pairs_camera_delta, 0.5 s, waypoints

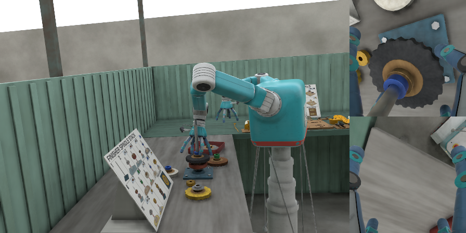R 359 17 2140, 7 98 17, -43 18 -88, 126, tips 0 -73 123, 73 0 123, 0 72 123, -72 0 123. L 105 175 1511, -10 99 -9, -34 5 94, 83, tips 0 51 123, 77 0 121, 0 -45 123, -78 0 121. Base. Camera 1324, -7 -98 -17

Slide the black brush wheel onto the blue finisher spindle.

R: position x=+0 y=+0 z=+0 thumb thumb_x=+0 thumb_y=+0 thumb_z=+0 index index_x=-1 index_y=+0 index_z=+0 middle middle_x=+0 middle_y=+0 middle_z=+0 ring ring_x=+0 ring_y=+0 ring_z=+0 | L: position x=-11 y=-128 z=-21 rotation rx=+0.2 ry=+0.0 rz=+0.1 grip=+21 thumb thumb_x=+0 thumb_y=+7 thumb_z=+0 index index_x=+19 index_y=+0 index_z=-13 middle middle_x=+0 middle_y=-14 middle_z=+0 ring ring_x=-19 ring_y=+0 ring_z=-13 | base forward=+0 left=+0 turn_left=+0.0
